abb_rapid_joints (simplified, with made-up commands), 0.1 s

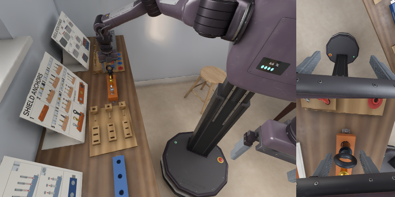R joints 100 128 -128 54 -61 12 -22, -58 -732 109, 0 0 -100, -69 72 0, 59. L joints 152 -1 -131 115 -27 42 -154, 375 -19 385, 0 0 -100, 0 -100 0, 110. Torso joints 823. Base. Camera 593 -226 730, -63 -22 -75, -39 92 5
T_ROB_R: MoveAbsJ [100.1,127.6,-128.0,54.4,-61.2,11.6,-22.0], v10, fine, tool0;
T_ROB_R: g_MoveTo 59.5;
T_ROB_L: MoveAbsJ [152.5,-0.9,-131.4,114.8,-27.1,42.3,-153.7], v10, fine, tool0;
T_ROB_L: g_MoveTo 110.0;
Set_torso [823.2];
Set_base [0.0,0.0,0.0];

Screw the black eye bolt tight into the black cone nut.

T_ROB_R: MoveAbsJ [93.1,124.8,-132.2,57.0,-54.0,18.8,-44.3], v300, fine, tool0;
